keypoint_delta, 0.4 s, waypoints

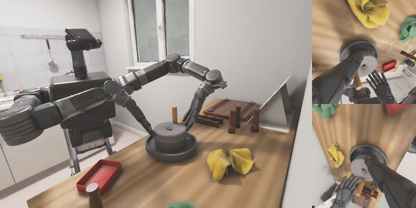R -8 235 658, 97 5 22, -3 99 -11, 32, tips 56 104 74, 27 144 97, 4 157 97, -18 145 97, -39 119 90. L 91 235 679, -97 6 -23, -8 -99 9, 32, tips 55 -104 75, 27 -143 97, 5 -158 95, -18 -145 97, -40 -122 86. Base. Camera 416, -2 29 96, 100 7 0

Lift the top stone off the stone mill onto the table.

R525501508499507499500486501t500500500i500500500m500496505r500499501l500502497 L471502496501506500499485502i500500500m500505506r500499500l500498497 B500500500
